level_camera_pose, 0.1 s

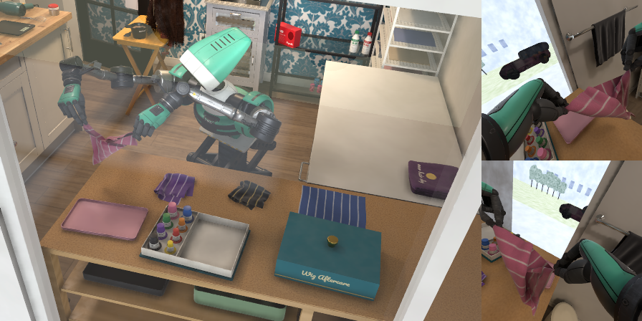R -498 903 1415, 31 90 -30, -7 -29 -95, 0, tips 17 42 125, 24 49 125, 7 47 126, -10 43 56, -22 42 51. L -295 904 1348, -43 90 -6, 48 28 83, 0, tips 14 -44 125, 23 -50 126, 4 -45 124, -10 -43 56, -22 -41 51. Base. Camera 1993, 4 59 81, 100 -7 0
R375726604531590470493471405000t500500500i500500500m500500500r500500500l500500500 L426726587457590494548528583000t500500500i500500500m500500500r500500500l500500500 B500500500

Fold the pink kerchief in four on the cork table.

R375726601532590472494472404000t500521491i497491496m497491494 L428726587458590493543527586000t503478491i497512495m501507496
